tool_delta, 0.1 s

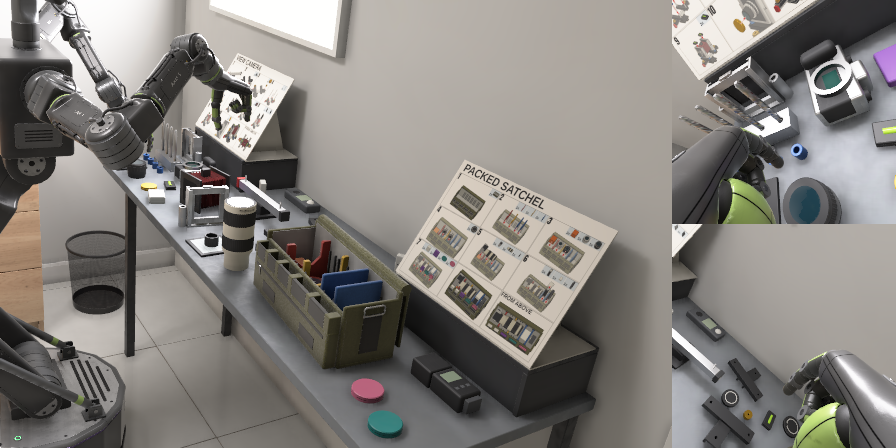R -197 445 1667, 13 99 12, 74 -17 65, 45, tips 15 6 124, 15 87 125, 6 44 74, -10 40 66, -21 39 60. L -563 722 2202, -3 100 -4, -65 -5 -76, 50, tips 15 -2 125, 15 -91 125, 6 -43 74, -10 -40 66, -21 -39 59. Base. Camera 814, 5 38 92, 99 -12 0

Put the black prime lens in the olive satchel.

R500500500500500500501t500500500m500500499r500500499l500500500 L500499515501500500499t500500500i500500501m500500500r500500500l500500500 B500500500
